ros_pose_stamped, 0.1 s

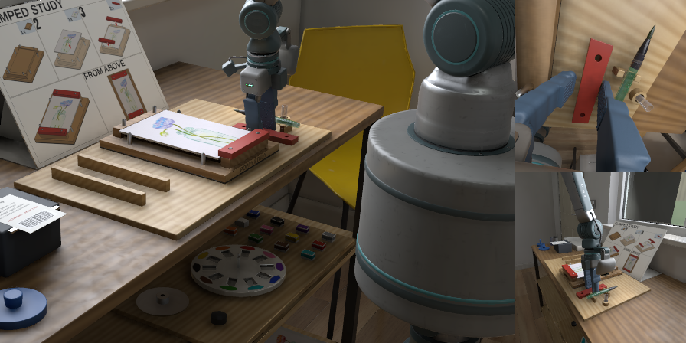R 510 20 790, 8 -19 -98, 41 -89 20, 39. Base. Camera -788 1079 1410, 72 -57 -40, -61 -79 5
pose: {position: {x: 0.5098, y: 0.0199, z: 0.7904}, orientation: {x: 0.972, y: 0.211, z: 0.019, w: 0.100}}
gripper: {position: 0.0389}
base: {forward: 0.0000, left: 0.0000, turn_left: 0.000}

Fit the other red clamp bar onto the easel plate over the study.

pose: {position: {x: 0.5098, y: 0.0198, z: 0.7909}, orientation: {x: 0.972, y: 0.211, z: 0.019, w: 0.100}}
gripper: {position: 0.0309}
base: {forward: 0.0000, left: -0.0001, turn_left: 0.000}
